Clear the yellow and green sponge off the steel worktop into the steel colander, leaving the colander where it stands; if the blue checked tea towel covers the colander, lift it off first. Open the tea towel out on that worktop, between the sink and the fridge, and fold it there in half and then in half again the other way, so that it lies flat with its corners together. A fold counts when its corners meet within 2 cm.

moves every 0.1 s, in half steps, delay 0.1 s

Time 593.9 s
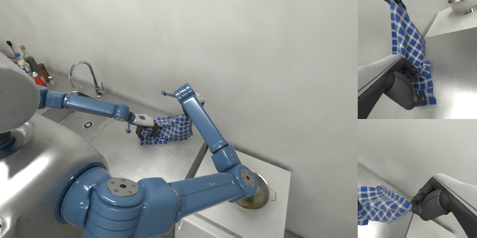C546 R519708459500600500545500589000t519554676i534568677m508572677r485561580l469559572e557676335 L456762462502600500408502460055t521471676i534395678m509396678r486443593l470444585e319670447

L500520498e512510499
L500520498e512506499
L500520498e512510497
L500518498e510510498
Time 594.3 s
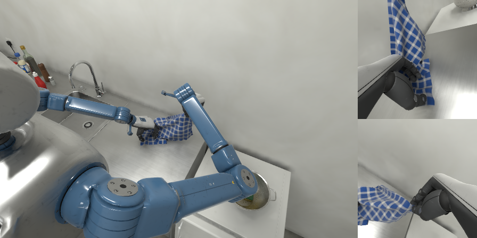C546 R519708459500600500545500589000t519554676i534568677m508572677r485561580l469559572e557676335 L456767463502600501409502458056t521472677i534395678m509395678r486443594l470445585e321673446

L498518498e508510498
L496514498e508508498
Lt500498500i500502500m500502500e506508498
L498514498t500495500i500505500m500505500
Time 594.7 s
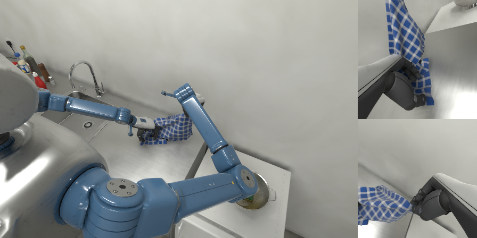C546 R519708458500600500545500589000t519554676i534568677m508572677r485561580l469559572e557676335 L457768463501600501409502458056t521472676i534395678m509395678r486443594l470445585e322673446

hold
Lt501500500i500505500m500505500
Li500505500m500505500
Li500505500m500505500
Li500505500m500505500
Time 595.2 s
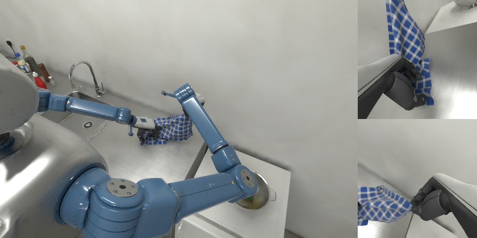C546 R519708458500600500545500589000t519554676i534568677m508572677r485561580l469559572e557676335 L457768463501600501409502458050t521472676i534400678m509402678r486443594l470445585e322673446

Li500505500m500505500
Li500505500m500505500
Li500505500m500505500
Li500505500m500505500
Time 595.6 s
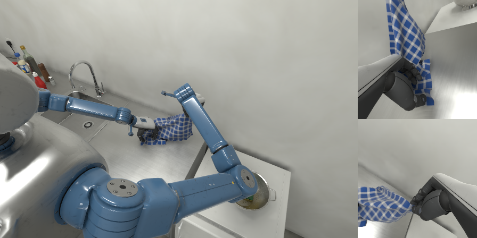C546 R519708458500600500545500589000t519554676i534568677m508572677r485561580l469559572e557676335 L457768463502600501409502458045t521472676i534405678m509408678r486443594l470445585e322674446

Li500505500m500505500
Li500506500m500505500
Li500506500m500505500
Li500506500m500505500
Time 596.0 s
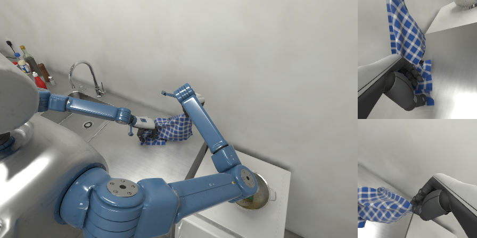C546 R519708458500600500545500589000t519554676i534568677m508572677r485561580l469559572e557676335 L457768463502600501409502458039t521473676i534410678m509414678r486443594l470445585e322674446

Li500506500m500505500
Li500506500m500505500
Li499506500m500505500
Li499506500m500505500
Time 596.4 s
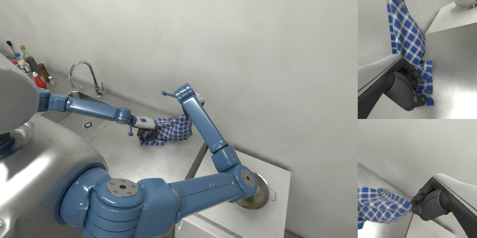C546 R519708458500600500545500589000t519554676i534568677m508572677r485561580l469559572e557676335 L457768463502600501409502458032t521473676i534418678m509421678r486443594l470445585e322674446

Li500506500m500505500
Li500506500m500505500
Li500506500m500505500
Lt500495500i500505499m500501499
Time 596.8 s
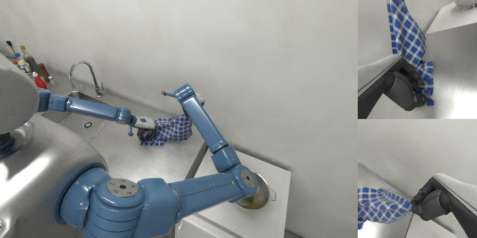C546 R519708458500600500545500589000t519554676i534568677m508572677r485561580l469559572e557676335 L457768463502600501409502458025t521473676i534426679m509428678r486443594l470445585e322674446

Lt501482498i498507497m500506497r500499498l501500498
Lt502469494i497511495m499511494r500500496l501500496
Lt503462490i496514494m499515492r500500496
Lt503472492i497512496m499512494r500500496l501499496
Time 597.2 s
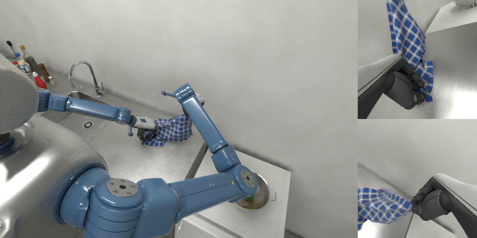C546 R519708458500600500545500589000t519554676i534568677m508572677r485561580l469559572e557676335 L456768463501600501409501458003t521458675i532434676m508434675r486443592l470444583e322674446

Lt503476493r500500496l501499496
Lt503475492i496511495r500500496
Lt503474492i496511495r500499496l500499497
Lt503474491m502507496r500499496l500499497
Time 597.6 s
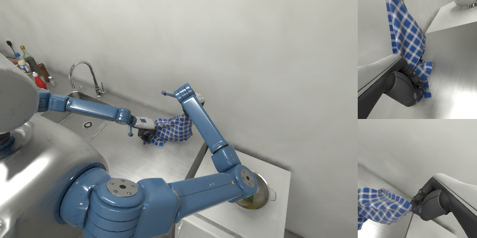C546 R519708458500600500545500589000t519554676i534568677m508572677r485561580l469559572e557676335 L457769463502600501409502458000t521453674i532435676m505438674r486443587l470443578e322674446

Lr500499496l500499497
Lr499499496l500499497
Ll500499497
L500508498r499498498l500499498
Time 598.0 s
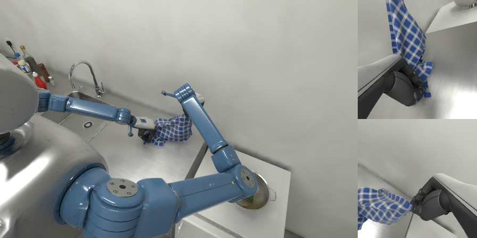C546 R519708458500600500545500589000t519554676i534568677m508572677r485561580l469559572e557676335 L457769463502600501409502458000t521452674i532434677m505438674r486442582l470442575e322674446

hold
Lr500498499l500499499
Lr500498499
hold
hold
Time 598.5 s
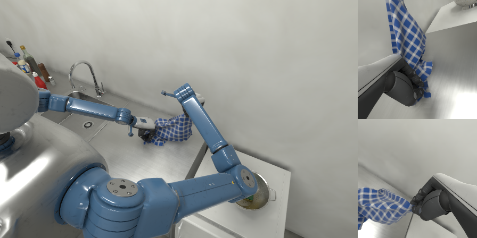C546 R519708458500600500545500589000t519554676i534568677m508572677r485561580l469559572e557676335 L457769463502600501409502458000t521452674i532434677m505438674r486439580l469440572e322674446

hold
hold
L500508498
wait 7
L500494498
L500480498
L500466498t503475491
R498496496 L498458498
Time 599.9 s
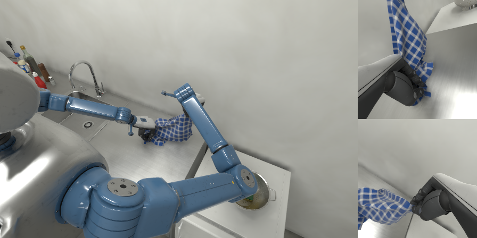C546 R520708459500600500545500589000t519554676i534568677m508572677r485561580l469559572e557676335 L457766463502600501409502458000t521451674i532434677m505438674r486439580l469440572e322673446

L496458496
L494460498t503475491
L490460498500498500500e494476510
L484460501500496500500
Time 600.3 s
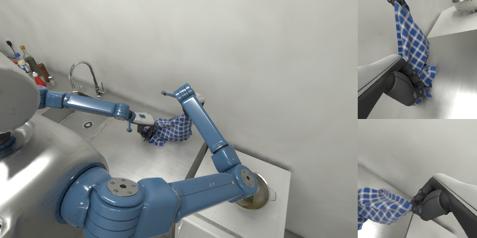C546 R519708458500600500545500589000t519554676i534568677m508572677r485561580l469559572e557676335 L456758463502600502409503458000t521451674i532434677m505438674r486439580l469440572e320670447

L472458501500494500500
L462458504498492502500
L456458504498490502500
L456458504498490502500
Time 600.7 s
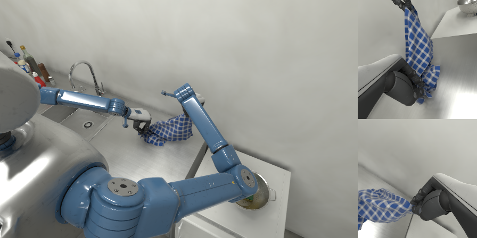C546 R519708459500600500545500589000t519554676i534568677m508572677r485561580l469559572e557676335 L449748464502600501412503452000t521451674i532433677m505438674r486439580l469440572e311664447

L454460504500490502500
L454462504500490502500
L454462504498490502500
L454460504498490502500
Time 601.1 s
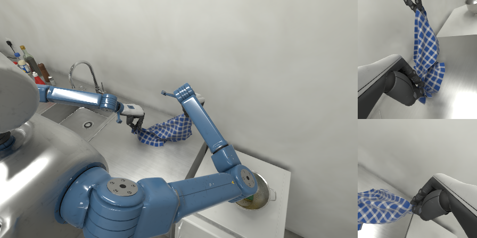C546 R519708458500600500545500589000t519554676i534568677m508572677r485561580l469559572e557676335 L440741465502600502416502446000t521451674i532433677m505438674r486439580l469440572e304660445

L456460504500490502500e468470496
L458462504500490502500e470466497
L464466504498492502500t503475491e476476495
L472476501498494502500e482486495
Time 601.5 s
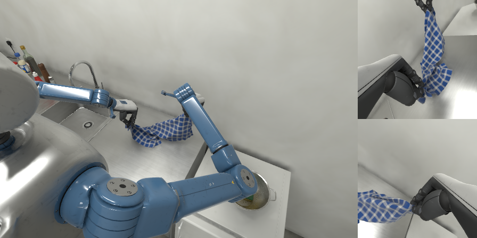C546 R519708459500600500545500589000t519554676i534568677m508572677r485561580l469559572e557676335 L431733466501600501420502440000t521451674i532433677m505438674r486439580l469440572e296654443

L484486501
hold
hold
hold
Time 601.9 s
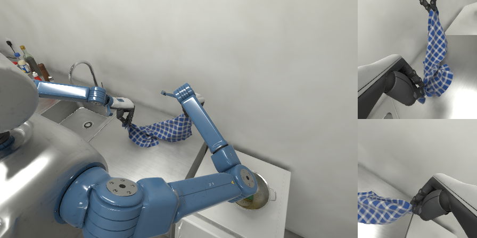C546 R519708459500600500545500589000t519554676i534568677m508572677r485561580l469559572e557676335 L428730467501600501421501438000t521451674i532433677m505438675r486439580l469440572e292652442

hold
hold
hold
hold
hold
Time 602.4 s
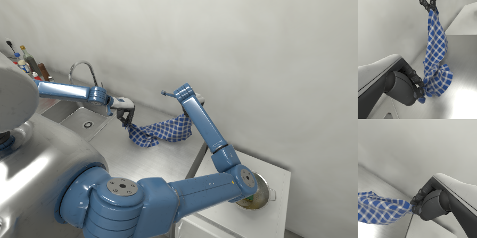C546 R519708459500600500545500589000t519554676i534568677m508572677r485561580l469559572e557676335 L428730467500600501421501438000t521451674i532433677m505438675r486439580l469440572e293652442

hold
R502490496 L496482504
R504482492 L489464515
R504472490 L483446525
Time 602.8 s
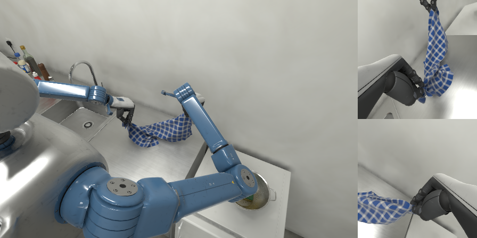C546 R520707458500600500545500589000t519554676i534568677m508572677r485561580l469559572e557676335 L427728468500600501421501438000t521451674i532433677m505438675r486439580l469440572e292651442

R503468488 L477440529
R505462486 L477434531
R507458486 L478434533
R507456486 L478432533
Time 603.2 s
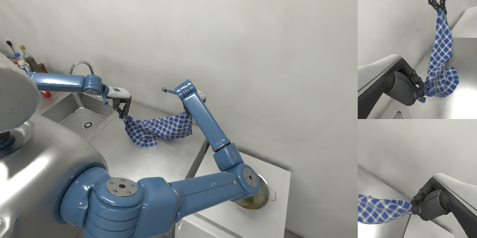C546 R521700456500600500545500589000t519554676i534568677m508572677r485561580l469559572e559673335 L423716475501600501421501438000t521451674i532433677m505438675r486439580l469440572e288644441

R507456486 L479434531e490462502
R507458486 L480432533e492466502
R507458486e510478506 L480434533e492474500
R507458486 L478434533e494476500
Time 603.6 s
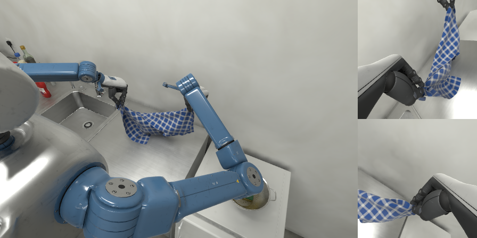C546 R522690454500600500545500589000t519554676i534568677m508572677r485561580l469559572e561669335 L417700483501600501421501438000t521451674i532433677m505438675r486439580l469440572e283635440

R507456486 L478432533
R505458484 L477432531
R507456486 L478432533
R507456486 L477434531
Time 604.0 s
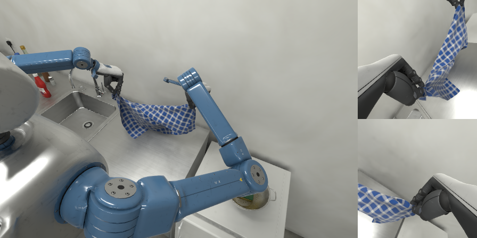C546 R524681451500600500545500589000t519554676i534568677m508572677r485561580l469559572e563665335 L412686491501600501421501438000t521451674i532433677m505438675r486439580l469440572e281630439

R507460486 L479434531
R507464486 L479436531
R507466488 L479436531
R506474490 L483446525
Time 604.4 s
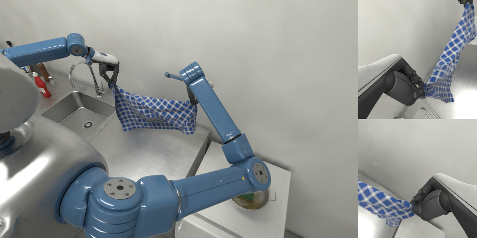C546 R525674449500600500545500589000t519554676i534568677m508572677r485561580l469559572e564662335 L408674497501600501421501438000t521451674i532433677m505438675r486439580l469440572e280627439

R504482492 L489462517
L494480506
hold
hold
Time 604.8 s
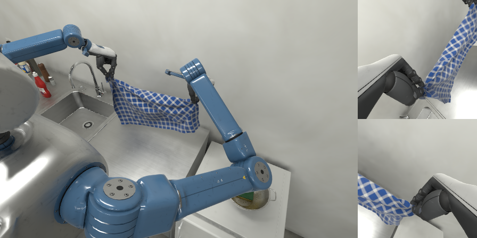C546 R525672449500600500545500589000t519554676i534568677m508572677r485561580l469559572e565660336 L405668501501600501421501438000t521451674i532433677m505438675r486439580l469440572e280625439

hold
L502496496
hold
L502496496
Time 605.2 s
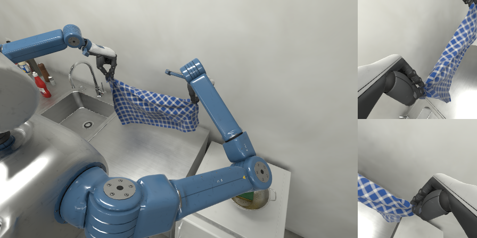C546 R525672449500600500545500589000t519554676i534568677m508572677r485561580l469559572e565660336 L406668501500600501421501438000t521451674i532433677m505438675r486439580l469440572e280625439

R502498494 L504496496
hold
hold
hold
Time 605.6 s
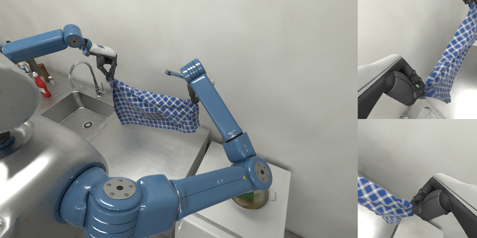C546 R525672448500600500545500589000t519554676i534568677m508572677r485561580l469559572e565660335 L406668500500600501421501438000t521451674i532433677m505438675r486439580l469440572e280625439

hold
hold
hold
hold
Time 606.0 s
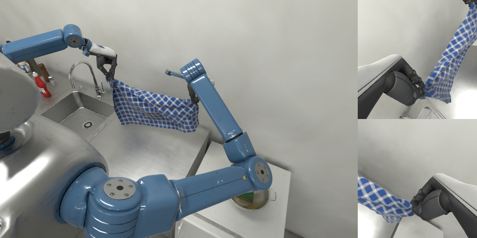C546 R525672448500600500545500589000t519554676i534568677m508572677r485561580l469559572e565660335 L406668500500600501421501438000t521451674i532433677m505438675r486439580l469440572e280625439

hold
hold
hold
hold
